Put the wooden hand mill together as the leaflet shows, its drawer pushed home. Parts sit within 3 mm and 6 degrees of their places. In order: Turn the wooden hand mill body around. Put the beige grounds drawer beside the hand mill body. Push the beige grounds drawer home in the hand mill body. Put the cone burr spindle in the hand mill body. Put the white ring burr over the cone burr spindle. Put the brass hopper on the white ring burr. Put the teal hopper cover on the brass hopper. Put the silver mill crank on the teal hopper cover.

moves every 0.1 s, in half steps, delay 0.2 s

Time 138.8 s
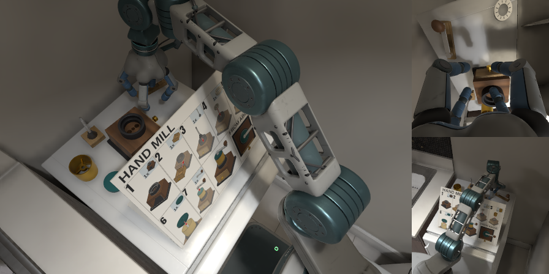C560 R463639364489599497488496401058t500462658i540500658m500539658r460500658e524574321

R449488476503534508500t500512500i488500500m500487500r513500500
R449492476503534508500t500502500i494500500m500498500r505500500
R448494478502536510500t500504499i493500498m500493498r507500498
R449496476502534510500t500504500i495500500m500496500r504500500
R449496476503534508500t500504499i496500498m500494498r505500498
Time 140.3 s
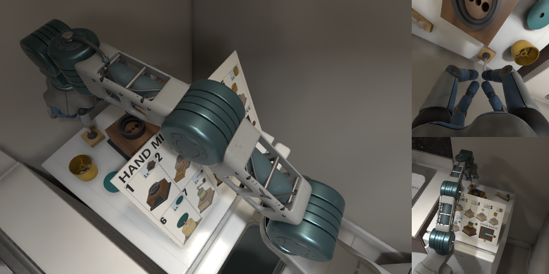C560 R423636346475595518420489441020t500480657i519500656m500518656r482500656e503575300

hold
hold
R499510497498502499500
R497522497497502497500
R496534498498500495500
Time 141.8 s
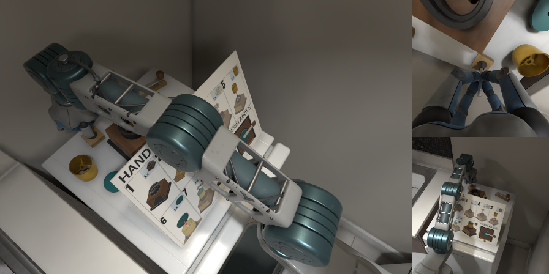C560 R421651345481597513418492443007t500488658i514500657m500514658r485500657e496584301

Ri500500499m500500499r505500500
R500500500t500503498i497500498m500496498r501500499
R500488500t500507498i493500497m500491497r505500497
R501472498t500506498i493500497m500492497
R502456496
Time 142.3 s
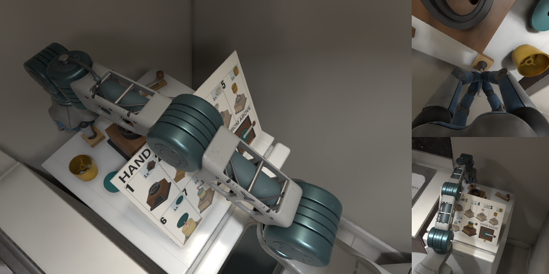C560 R421650345481597513418492443005t500489658i512500658m500513658r487500658e496584301

R507446494500502500500
R520436489498512499500i494500497m500492496r505500497
R536428483498524499500t500505498i493500497m500491496r506500497
R545436482498532499500t500506497i492500496
R549450488498534499500r506500497
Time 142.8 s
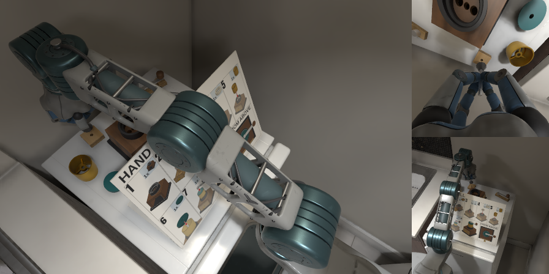C560 R424637343482597514415492448004t500490658i512500658m500513658r488500657e497580299

R553462494496536498500m500491495
R560470497496536498500e540464493
R566478502498534499500
R571484506498534499500
R570492508498528499500
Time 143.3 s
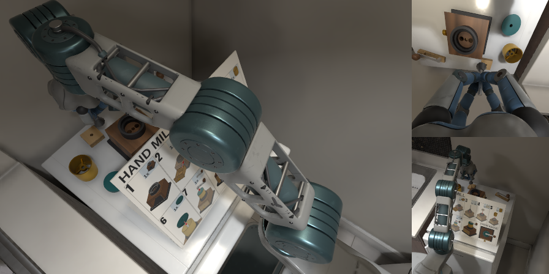C560 R438625341487598517403491478003t500490658i511500658m500512658r488500657e507567294

R564500512498518499500
R549504512498508499500
R527504507498502499500
R512502503
R507502503
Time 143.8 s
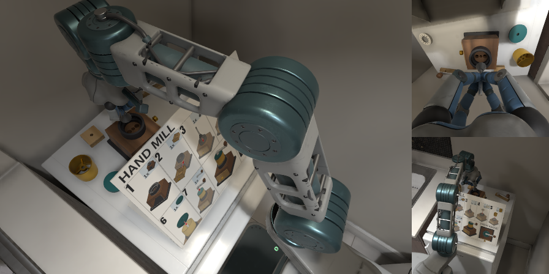C560 R454625343489598518401490496003t500490658i511500658m500512658r488500657e521558294

hold
hold
Rm499490495r505500498
hold
hold
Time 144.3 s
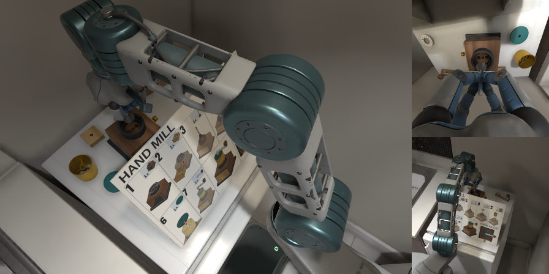C560 R455625344490598518401490496003t500490658i511500658m500512658r488500657e523557295

R501502498496500498500
R501506498493500497500
R502508501493500495500m499490495
R502510501493500495500i493501496m499490495
R501512498493500497500m499490495
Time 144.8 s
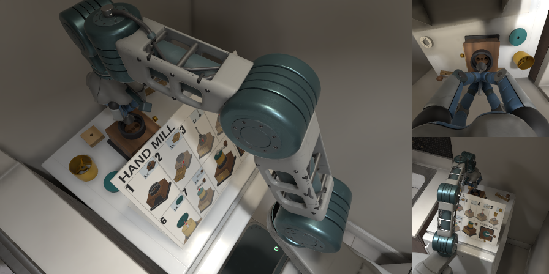C560 R455626344491599514400492496003t500490658i511500658m500512658r488500657e522558296

R501518498m499490495
R500518500t500507497i493501497m499490495
R500518500i493501497m499490495
R500512500i493501497m498490495
R502506501m498490495
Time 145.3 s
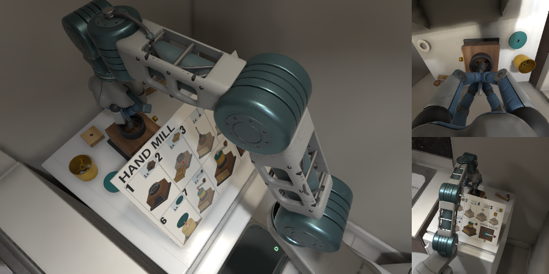C560 R455630343493599511400494496003t500490658i511500658m500512658r488500657e520560298

R500502500i493501496m498490495
Ri493501496m498490495
R500500500i493501496m498490495
Ri494501497m498490495
Ri494501497m498490495
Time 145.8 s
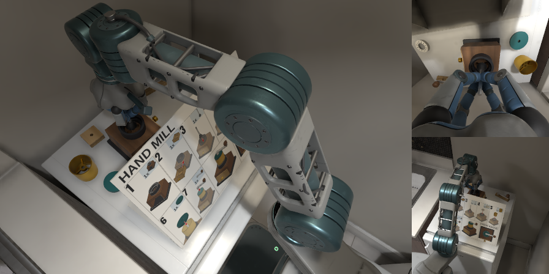C560 R455632343493599511400494496003t500490658i511500658m500512658r488500657e521560298

R500502500501500498500i494501497m498490495
R500506500502500496500i494501497m498490495
R498508499i494501497m498490495
R500508500i494501497m498490495
R500508500i494501497m498490495
R500510500i494501497m498490495
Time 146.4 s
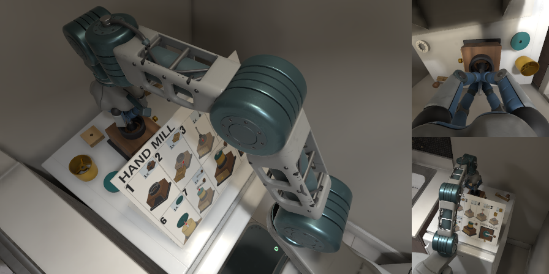C560 R455633343495599512400495496003t500490658i511500658m500512658r488500657e519561298

R500510500i494501497m498490495
R500510500i494501497m498490495
R500508500i494501497m498490495
R500508500i494501497m498490495
Ri494501497m498490495
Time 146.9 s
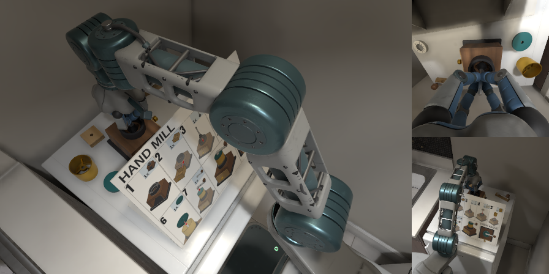C560 R455636343495599512400495496003t500490658i511500658m500512658r488500657e519561298

R500498500i494501497m498490495
Ri494501497m498490495
R500500500i494501497m498490495
Ri494501497m498490495
Ri494501497m498490495
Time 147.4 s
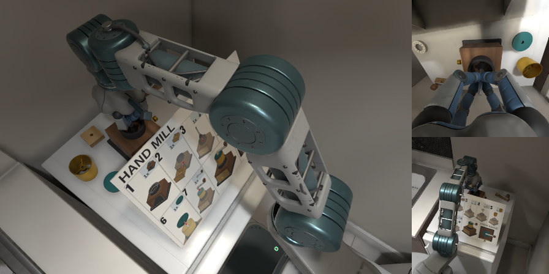C560 R455636343495599512400495496003t500490658i511500658m500512658r488500657e519561299

Ri494501497m498490495
Rt500505497i495501498m498492496r504500498
Rt500502499i498500499m499497499r502500499
Rt500499500i501500500m500501500r499500500
Rt500497500i503500500m500503500r497500500
Rt500495500i505500500m500505500r495500500
Rt500485499i513500499m500514499r487500499
Rt500488499i510500499m500510499r490500500
Rm500506499
Rm500501500
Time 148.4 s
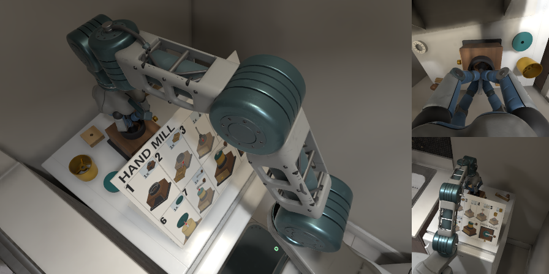C560 R455636343495599512400495496017t500483658i518500658m500519658r482500657e519561299

hold
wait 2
R500480500499508502500t500489500i512500500m500511500r488500500
R500460500499518502500t500477500i524500500m500523500r477500500
R500448500497526501500r479500500
R502446501497532503500t500488500
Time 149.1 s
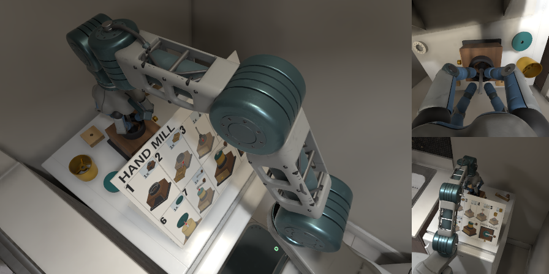C560 R455635343495599511400495498035t500472657i527500657m500527658r473500658e519561298

R506450511497536503500i505500500
R515456522497536503500
R521474533497534503500
R529490545497534503500
R535502550497536501500
